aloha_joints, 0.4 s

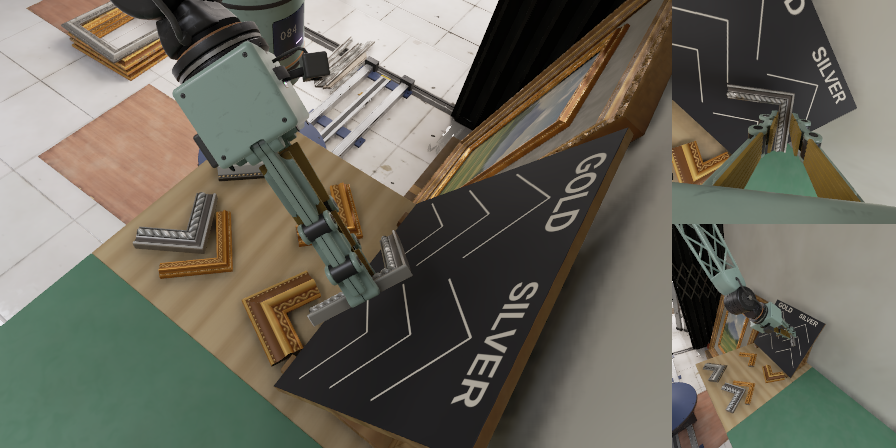R joints 53 34 113 -72 -35 -14, 719 -602 272, 79 -14 -59, 37 -66 66, 24. Torso joints 153. Base. Camera 791 -793 687, -25 47 -85, 81 59 8
[0.922, 0.597, 1.970, -1.261, -0.612, -0.252, 0.13, 0.153, 0.000, 0.000, 0.000]

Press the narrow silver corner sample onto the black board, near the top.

[0.960, 0.679, 1.806, -1.444, -0.793, -0.014, 0.00, 0.153, 0.000, 0.000, 0.000]
